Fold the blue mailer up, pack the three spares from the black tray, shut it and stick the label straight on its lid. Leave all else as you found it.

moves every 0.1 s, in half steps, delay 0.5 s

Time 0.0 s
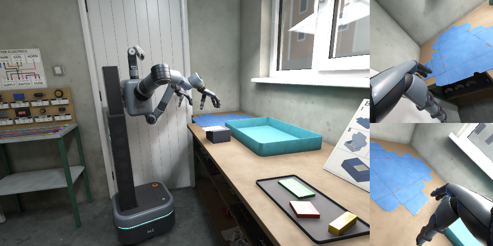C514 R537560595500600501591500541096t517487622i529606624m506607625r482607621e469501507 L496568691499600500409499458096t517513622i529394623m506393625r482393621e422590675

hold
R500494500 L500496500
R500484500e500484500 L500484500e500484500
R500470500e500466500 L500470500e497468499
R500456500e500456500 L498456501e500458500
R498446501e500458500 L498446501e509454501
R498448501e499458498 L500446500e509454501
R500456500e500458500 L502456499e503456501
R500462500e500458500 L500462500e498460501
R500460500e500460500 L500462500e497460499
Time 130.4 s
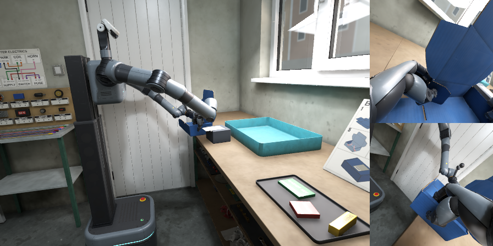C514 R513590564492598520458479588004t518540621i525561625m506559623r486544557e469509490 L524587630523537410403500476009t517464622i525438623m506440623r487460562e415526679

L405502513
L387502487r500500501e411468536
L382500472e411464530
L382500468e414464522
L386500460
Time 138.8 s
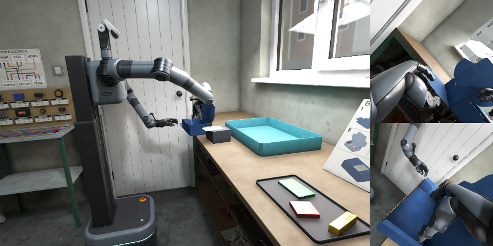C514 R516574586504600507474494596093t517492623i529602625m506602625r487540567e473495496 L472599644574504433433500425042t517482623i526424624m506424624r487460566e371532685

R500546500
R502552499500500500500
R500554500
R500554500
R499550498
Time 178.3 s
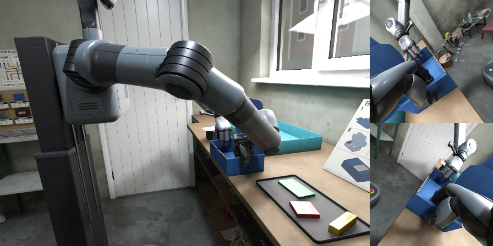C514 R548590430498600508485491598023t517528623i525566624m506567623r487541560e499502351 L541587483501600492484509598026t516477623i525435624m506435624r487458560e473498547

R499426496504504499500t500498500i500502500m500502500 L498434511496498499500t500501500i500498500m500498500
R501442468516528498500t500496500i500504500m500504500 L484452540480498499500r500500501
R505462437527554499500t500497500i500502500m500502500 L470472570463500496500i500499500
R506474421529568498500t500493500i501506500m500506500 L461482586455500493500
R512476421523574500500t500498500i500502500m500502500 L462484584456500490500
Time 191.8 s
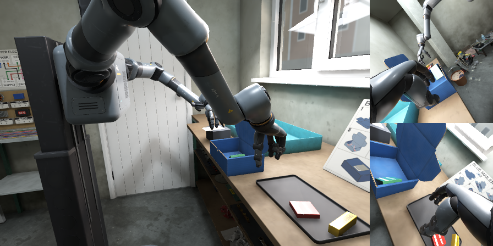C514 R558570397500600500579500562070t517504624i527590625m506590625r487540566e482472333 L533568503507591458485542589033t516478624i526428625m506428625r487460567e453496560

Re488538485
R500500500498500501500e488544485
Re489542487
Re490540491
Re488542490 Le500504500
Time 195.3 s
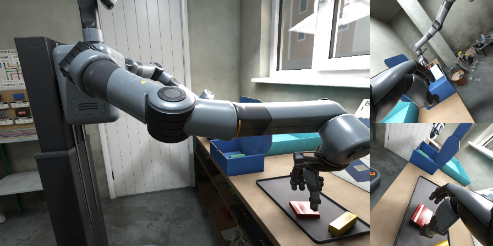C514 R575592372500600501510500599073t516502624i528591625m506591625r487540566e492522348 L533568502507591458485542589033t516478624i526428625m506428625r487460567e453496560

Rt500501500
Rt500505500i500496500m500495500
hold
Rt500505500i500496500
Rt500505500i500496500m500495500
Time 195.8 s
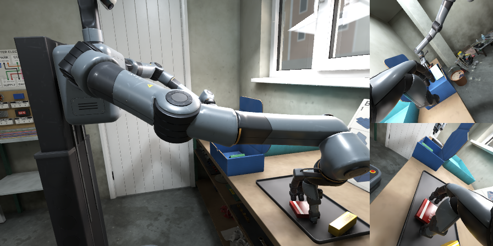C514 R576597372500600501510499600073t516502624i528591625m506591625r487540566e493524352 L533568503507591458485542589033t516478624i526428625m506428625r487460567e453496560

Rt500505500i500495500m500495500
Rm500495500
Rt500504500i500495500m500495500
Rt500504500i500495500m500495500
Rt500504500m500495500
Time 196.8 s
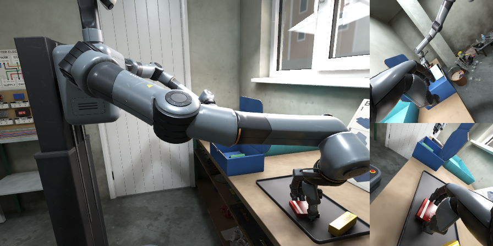C514 R576597372500600500510500600053t516511624i527581625m506581625r487540566e493524352 L533568503507591458485542589033t516478624i526428625m506428625r487460567e453496560

Rt501520497i499490499m500491498r500500497
Rm500490498r500500497
hold
Rr500500497
hold
R500478500
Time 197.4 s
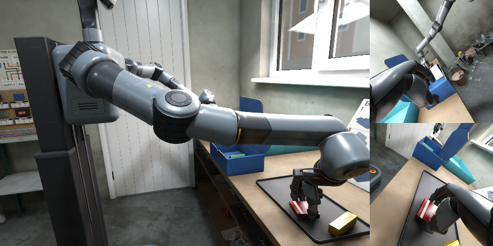C514 R575597372500600500510500600051t516514623i527581624m506580624r487540563e493524352 L533568502507591458485542589033t516478624i526428625m506428625r487460567e453496560

R499444503500502500500r500501498
R493426509500510500500e471480442
R481432519500522500500e459480432
R472446534500536500500r500501499
R462460548500550500500
R455470559500560500500
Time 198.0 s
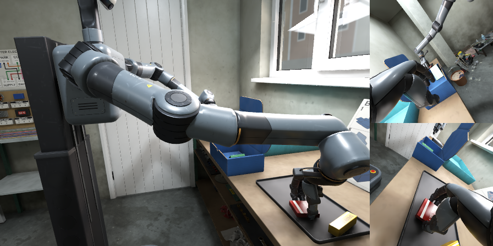C514 R576594372500600500510500600050t516514623i527580624m506580624r487540559e491523348 L533568503507591458485542589033t516478624i526428625m506428625r487460567e453496560

R451474566500566500500
R450474569502566499500
R450476569502566499500
R452476568502566499500
R452474568502568499500
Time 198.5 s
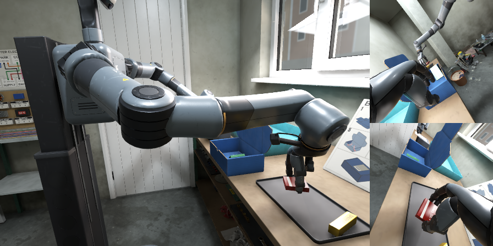C514 R568578382500600499546501589050t516514623i527580624m506580624r487542557e477518330 L533568502507591458485542589033t516478624i526428625m506428625r487460567e454496560

R457476571502562499500
R463480579501552497500
R470488594499536498500
R476496611500520500500
R481502624498510501500
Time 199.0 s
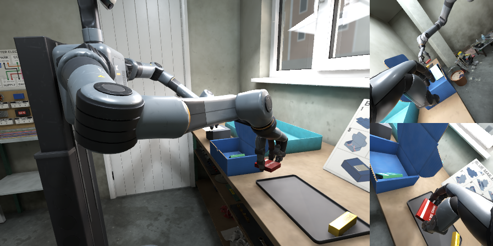C514 R556572398500600499586501552050t516514623i527580624m506580624r487542557e469520326 L533568503507591458485542589033t516478624i526428625m506428625r487460567e453495560

R483504629
R483504631500500500500
R481504632e548518604
R481506630e542508606
R483506629e533504611
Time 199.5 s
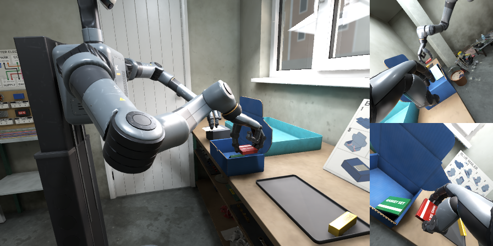C514 R547569427500600500598500518050t516514623i527580624m506580624r487542557e479534343 L533568502507591459485542589033t516478624i526428625m506428625r487460567e453495560

R488502596e520500584
R493500545t503519497i499490499r500501499
hold
hold
R501500496
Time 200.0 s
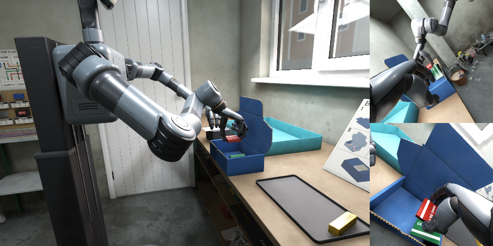C514 R543570462500600500598500518050t516514623i527580624m506580624r487542557e491539372 L533568503507591458485542589033t516478624i526428625m506428625r487460567e453496560

hold
R503508503
R512534510500502500500
R519562517500504500500
R515578514
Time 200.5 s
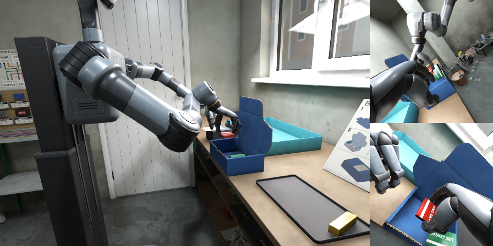C514 R542570468500600500598500518050t517514623i527580624m506580624r486543556e492539377 L533568502507591459485542589033t516478624i526428625m506428625r487460567e453496560

R510578509
R506572504e489514506
R503560501e491510503
R499548498e490510501
R499536498t500513499i500493500m500493499e492508501
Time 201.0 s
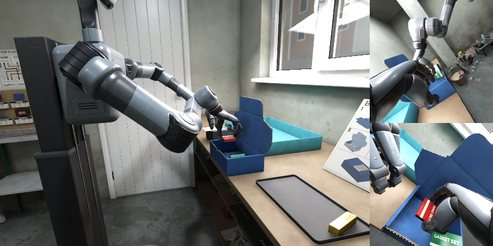C514 R544579470500600500599500517050t517514623i527580624m506580624r486543556e491541380 L533568502507591458485542589033t516478624i526428625m506428625r487460567e453496560

R500518500t500504500i500498500m500498500
Rt500499500i500501500m500501500
Rt500499500i500502500
Rt500498500i500502500m500502500
Rt500497500i500502500m500502500
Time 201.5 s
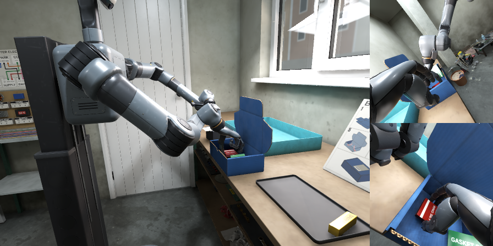C514 R545596471500600500599500517050t517514623i527580624m506580624r486543556e488544382 L533568503507591458485542589033t516478624i526428625m506428625r487460567e453495560

Rt501493500i501507500m500506500r500499502
R499504498500502500500t501491500i501509500m500509500r500498506
Rt500490500i501509500m500509500r500497507
Rt500492500i500504500m500507500r500498506
Ri500499500m500505500r500500505
Ri500497500r500500503
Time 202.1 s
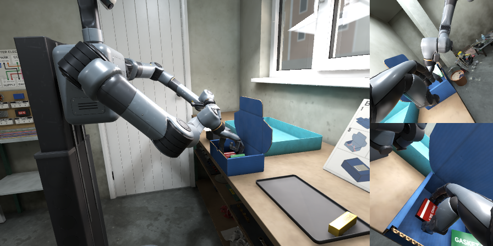C514 R545597471500600500599500517055t517511623i527583625m506583624r486543556e488544382 L533568503507591458485542589033t516478624i526428625m506428625r487460567e453496560

Rt500502500i500499500m500500501r500500502
Rt500511500i500497500m500494500r500500499
Rt500519501i500493501m500491500r500500497
R500496500t501521499i499491500m500488499
R500472500t501520499i499491500m500490499r500500497
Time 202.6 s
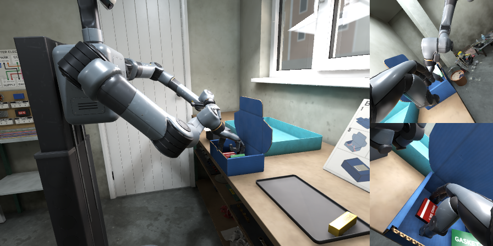C514 R545597471500600500599500516074t517500623i528591625m506591624r487540565e488544382 L533568503507591458485542589033t516478624i526428625m506428625r487460567e453496560

R501450497498500501500t501516498i499491499m500490499r500500497
R500448489494500502500i499490499m500489499
R499460479492500503500r500500497
R499468475491500503500t501516497
R499472473489500504500r500501497
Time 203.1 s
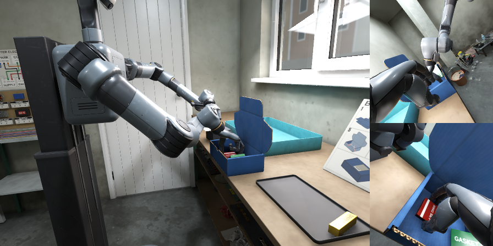C514 R545593471500600500599500516052t517516624i527584625m506583624r487540562e488544381 L533568503507591458485542589033t516478624i526428625m506428625r487460567e453496560

R501474472489500504500
R501474472488500502500e513484489
R499474473488502502500r500501499e513484489
R499476473489502504500e509486490
R499478473489500504500
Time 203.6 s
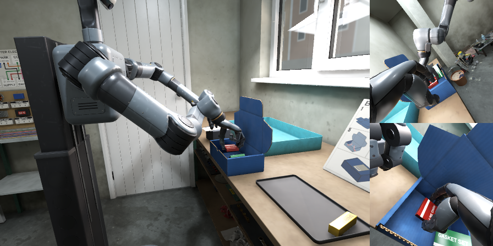C514 R545583465497600492599504515051t517515624i527582625m506581624r487541558e491541379 L533568503507591458485542589033t516478624i526428625m506428625r487460567e453496560

R500480470489500504500
R500486470488502502500
R500492470488502502500
R497496469486500503500
R497494469486500503500
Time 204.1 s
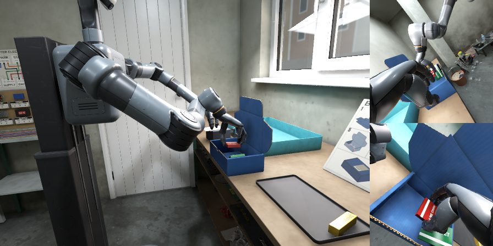C514 R545577458495598483599508514051t517515624i527582625m506581624r487542557e493537376 L533568503507591458485542589033t516478624i526428625m506428625r487460567e453496560

R498494471488502502500
R500494470488502502500
R499494468488502502500
R499498468485502501500
R499512467484502502500
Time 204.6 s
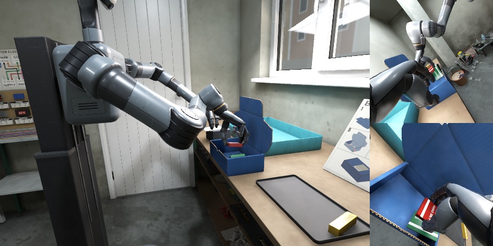C514 R545575448492595471599512512051t517515624i527582625m506581624r487542557e494535374 L533568503507591458485542589033t516478624i526428625m506428625r487460567e453496560

R499524468484502504500
R499526479488500502500
R500520494
R500518500500500500500
R498520501
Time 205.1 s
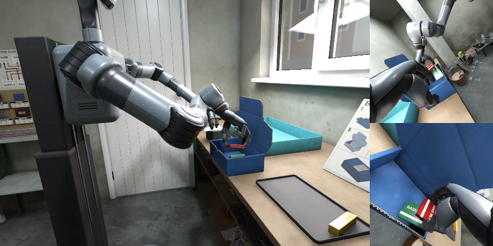C514 R544575440490591461599514509051t517515624i527582625m506581624r487542557e494534371 L533568503507591458485542589033t516478624i526428625m506428625r487460567e453496560

R500522500e500500500
R501518502
R501508502
hold
hold
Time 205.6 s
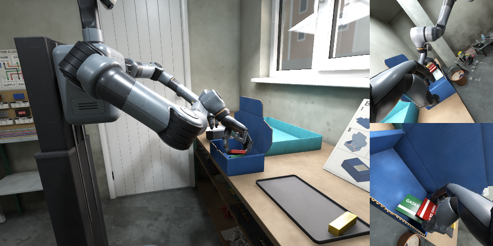C514 R544580438490589456598516508051t517514623i527582625m506581624r487542557e494535371 L533568503507591458485542589033t516478624i526428625m506428625r487460567e453496560

hold
R505504526516498496500
R509508554532496495500
R511508566540496492500
R509508567537496491500
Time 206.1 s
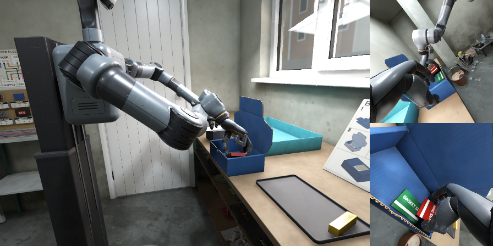C514 R544583438490589456598516508051t517514623i527582625m506581624r487542557e494535371 L533568503507591458485542589033t516478624i526428625m506428625r487460567e453496560

R505512568531498493500
R502514570526498495500e497512527
R498514571521498494500e498510530
R496516567519500493500e494512532
R496526554515500495500
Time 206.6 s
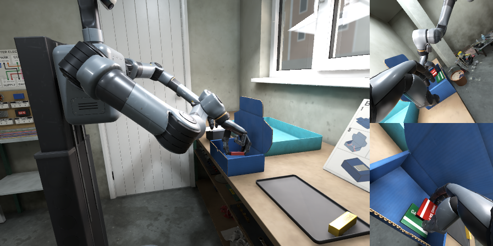C514 R546585452495598479599508514051t517514623i527582625m506581624r487542557e492539373 L533568503507591458485542589033t516478624i526428625m506428625r487460567e453496560

R498538537512500498500
R499542520
R498538507t500513499i500494500m500493499r500501500
R498522501t500504500i500498500m500497500
Rt500499500i500501500m500501500r500499500
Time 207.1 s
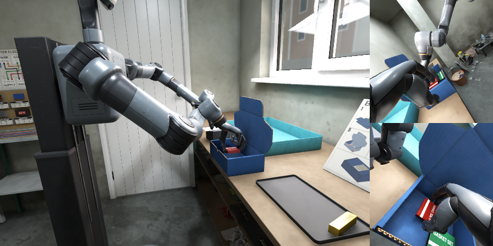C514 R546591471499600498599501516051t517514623i527582625m506581624r487542557e490542381 L533568503507591458485542589033t516478624i526428625m506428625r487460567e453496560

Rt501499500i500502500r500499500
Rt501498500i500502500m500502500
Rt500498500i500502500m500503500
Rt500493500i501506500m500506500r500500501
Rt500486500i501513500m500513500r500499505
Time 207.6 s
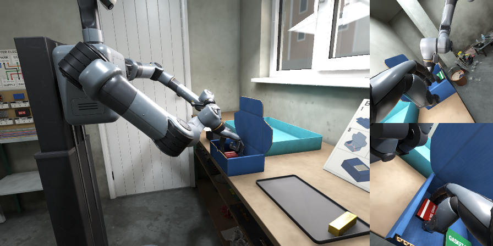C514 R546597473500600500599500516052t516513624i527582625m506582625r486543557e488544383 L533568502507591458485542589033t516478624i526428625m506428625r487460567e453496560

Rt500482500i501515500m500515500r500498506
Rt501484499i501511499m500516500r500498506
Rt500495500i500500499m500513500r500500505
Rt500503500i500495500
hold
Rt500504500r500500501
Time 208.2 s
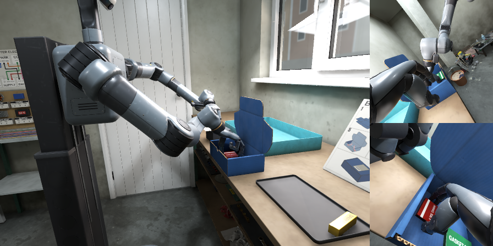C514 R546597473500600500599500516075t517501624i528595625m506590624r487541561e488544383 L533568503507591458485542589033t516478624i526428625m506428625r487460567e453496560

Rm500496500r500500501
Rm500494500
hold
Rt500503501i500498501m500498501
Rt500510501i500495501m500496501r500500498
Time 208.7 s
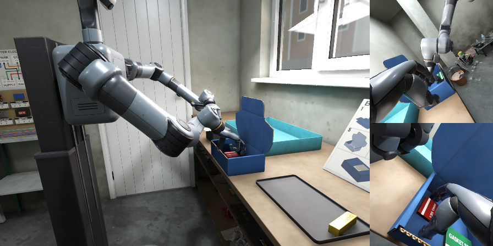C514 R546597473500600500599500516082t517499624i528594625m506601624r487540566e488544383 L533568503507591458485542589033t516478624i526428625m506428625r487460567e453496560

Rt500514501i500493501m500494501r500500497
Rt500515500i500494500m500493500
Ri500495500m500494500r500500497
Rt501505500i500499500r500500497
Rt501499500i500502500
Rt501496500i500503500r500500497
Rt500494500i500504500m500501500
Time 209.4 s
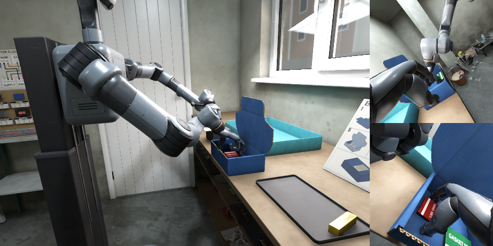C514 R546597473500600501599500516066t516508624i527588625m506592624r487540564e488544383 L533568503507591458485542589033t516478624i526428625m506428625r487460567e453496560

R501498497t500493500m500502500r500501499
R499494498t500493500i500503499r500501501
R501492497499500498500t500494499m500502500r500499506
R501492497t500495499i500502499m500502500r500500506
R500484500r500499505
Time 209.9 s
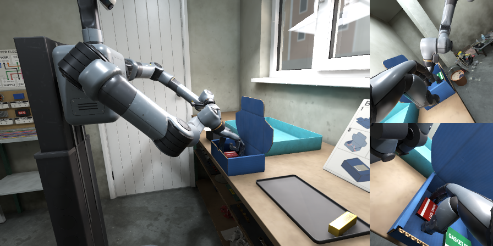C514 R546597473500600501599500516064t517509624i527590625m506590624r487541560e488544383 L533568503507591458485542589033t516478624i526428625m506428625r487460567e453496560

R500470500i500501500
R500460500
R498460501e511486496
R498474501
R500490500
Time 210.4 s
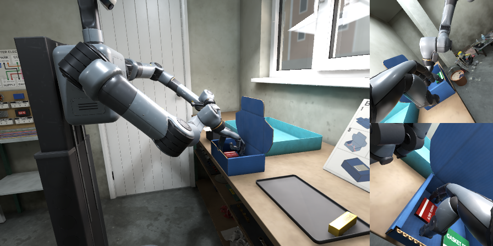C514 R546593473500600500599500516077t517500623i528593624m506593624r487540566e489544383 L533568503507591458485542589033t516478624i526428625m506428625r487460567e453496560

hold
hold
R501498491501500502500t500504500i500496500m500497500
R500496483499500503500t500505500i500497500m500498500
R501496480499500503500t501511501i500495501m500495500r500500498
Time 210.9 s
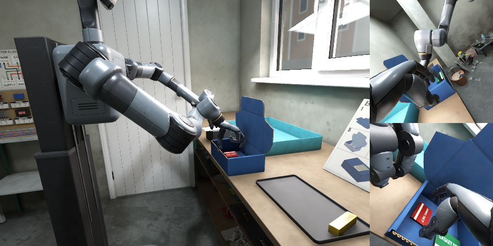C514 R546587473500600500599500516078t516499623i528594624m506594624r487540566e491542382 L533568503507591458485542589033t516478624i526428625m506428625r487460567e453496560

R500496481499500504500t500505500i500496500m500496500r500500501
R501498480t500505500i500495500m500495500r500500501
R501498480499500503500t500503500m500495500
R502496482499500503500t500504500i500495500m500495500
R501496480499502504500t500504500i500495500m500495500
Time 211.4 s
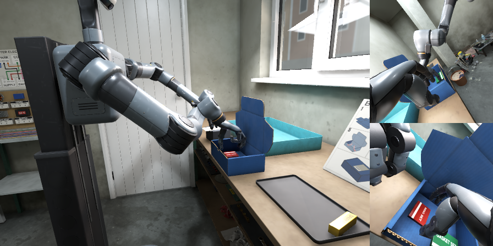C514 R546586470499600500599501516070t517504623i528590625m506591624r487540566e491541380 L533568503507591458485542589033t516478624i526428625m506428625r487460567e453496560

R501498480t500504500i500495500m500495500
R501496480499500503500t500504500i500495500m500495500
R502496482499500503500t500504500i500495500m500495500
R501496480t500504500i500495500m500495500
R501496480499500504500t500504500i500495500m500495500
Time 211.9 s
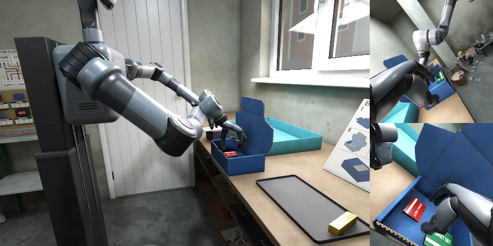C514 R547585464495600499599505515055t517512624i527582625m506583625r487540567e490541376 L533568503507591458485542589033t516478624i526428625m506428625r487460567e453496560

R500496481t500504500i500495500m500495500
R499498479499500504500t500504500i500495500m500495500
R498502477499500504500t500504500i500495500m500495500
R498504475499500504500t500504500i500495500m500495500e497496480
R496508472499502504500t500504500i500495500m500495500e496496478
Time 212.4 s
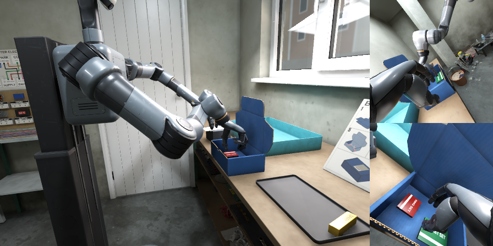C514 R547584460493600499599507515043t517517624i526576625m506576625r487540567e490541372 L533568503507591458485542589033t516478624i526428625m506428625r487460567e453496560

R494508470498502507500t500504500i500495500m500495500
R492508471498500507500t500504500i500495500m500495500
R494508470498500507500t500505500m500496500
R494512472500500506500t500505500
R496522478499500504500t500505500i500499500
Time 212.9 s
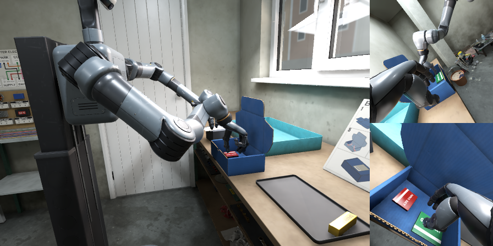C514 R546585453489599499598511514030t517522624i525568625m506568625r487540567e488541367 L533568503507591458485542589033t516478624i526428625m506428625r487460567e453496560

R496534484t500503499i500498499m500498499r500500499
R499534492t500508498i500495499m500496499r500500498
R499526498t499501500i500500501m500500501r500501500
R502516506i500501501m500501501r500500501
R505506513t500497501r500500501
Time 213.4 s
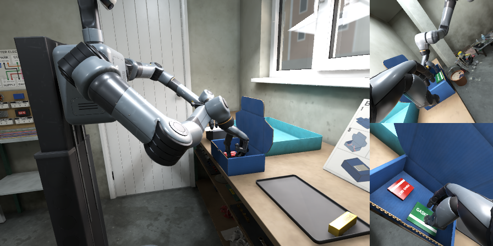C514 R544590446483599498598517514017t517529624i525563625m506563625r487540567e486541362 L533568502507591458485542589033t516478624i526428625m506428625r487460567e453496560

R506504517i500505501m500502500
R507504519
R509504518i501506501m500502500
R506504517i501507501
hold
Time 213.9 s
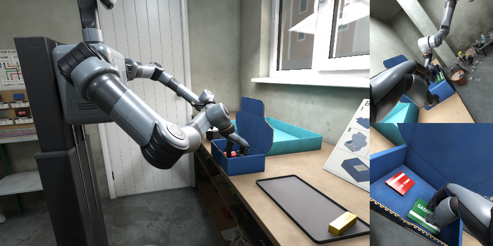C514 R545594446484599498598517514013t517531623i525559624m506561624r487540567e485543363 L533568502507591458485542589033t516478624i526428625m506428625r487460567e453496560

R499500504t500498500i501509501m500503500
R498476501501500497500i500504501m500504501
R497448499502500493500t500498500i500501500m500505501e508486487
R495434498502500489500i500498500m500501501
R494438496502500489500t500499500
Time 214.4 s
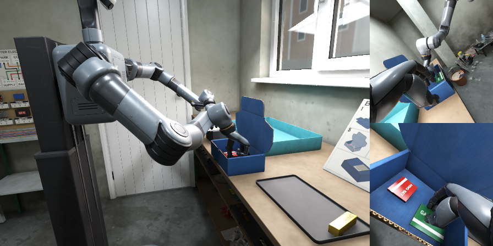C514 R546594450483599498598517514016t517531623i525563624m506563624r487540567e487543367 L533568503507591458485542589033t516478624i526428625m506428625r487460567e453496560

R497462497500500494500m500499500
R500486500i500499500
hold
R500500500500500500500
R499504498t500502500i500497500m500497500
